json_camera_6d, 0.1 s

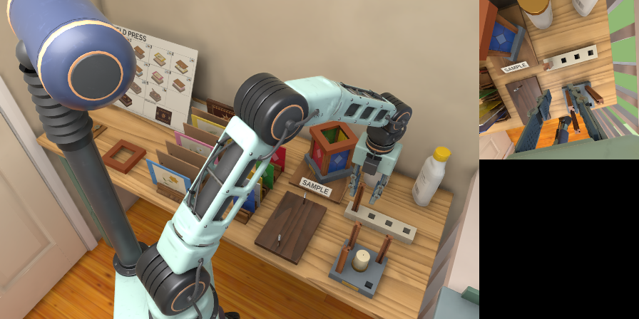R 333 88 1041, 4 68 74, 85 36 -37, 41. Base. Camera 1846, -3 -68 -73
{"arm": {"position": [0.333, 0.088, 1.041], "rotation": [0.518, -0.644, 0.563, 0.855, 0.360, -0.374], "gripper": 0.041}, "base": [0.000, 0.000, 0.000]}

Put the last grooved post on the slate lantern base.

{"arm": {"position": [0.346, 0.055, 1.073], "rotation": [0.512, -0.644, 0.568, 0.858, 0.353, -0.373], "gripper": 0.041}, "base": [0.000, 0.000, 0.000]}
